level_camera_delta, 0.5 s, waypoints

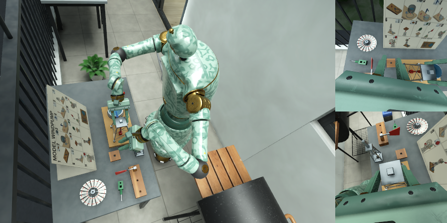R -64 971 521, 19 77 -60, -95 -1 -31, 57. L -41 908 360, -66 74 -9, -13 1 99, 27. Base. Camera 1144, 17 83 53, 98 -20 0

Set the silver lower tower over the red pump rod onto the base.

R499509501500500500490 L500500500 B500500500
